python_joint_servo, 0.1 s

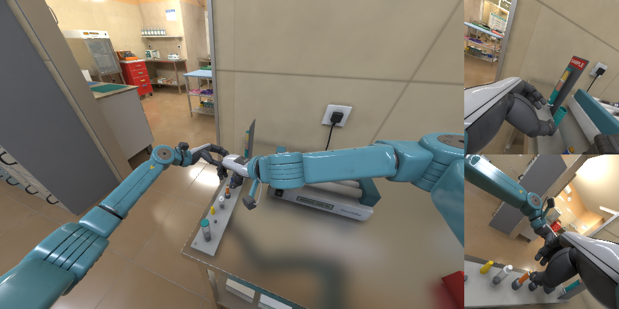R joints 99 44 -97 126 32 -54 71, 516 -61 92, 29 18 -94, 80 50 34, 24, tips 15 28 125, 24 67 126, 7 66 125. L joints 66 8 -44 57 -88 47 -161, 633 -70 80, -28 -86 -43, -95 31 0, 38, tips 15 -20 124, 21 -73 125, 4 -73 125. Torso joints 259. Base. Head -10 36. Camera 173 -15 449, 79 -14 -59, -17 -99 0
right.servo_j([1.730, 0.770, -1.702, 2.194, 0.560, -0.936, 1.241])
right.gripper.move(0.024)
right.move_thumb(0.015, 0.028, 0.125)
right.move_index(0.024, 0.067, 0.126)
right.move_middle(0.007, 0.066, 0.125)
left.servo_j([1.150, 0.140, -0.773, 1.000, -1.544, 0.822, -2.808])
left.gripper.move(0.038)
left.move_thumb(0.015, -0.020, 0.124)
left.move_index(0.021, -0.073, 0.125)
left.move_middle(0.004, -0.073, 0.125)
torso.move(0.259)
base.move(0.000, 0.000, 0.000)
head.move(-0.173, 0.637)

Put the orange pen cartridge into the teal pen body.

right.gripper.move(0.023)
right.move_thumb(0.015, 0.027, 0.124)
right.move_index(0.024, 0.066, 0.126)
left.servo_j([1.147, 0.137, -0.776, 1.001, -1.548, 0.814, -2.805])
left.move_thumb(0.015, -0.021, 0.124)
left.move_index(0.021, -0.074, 0.126)
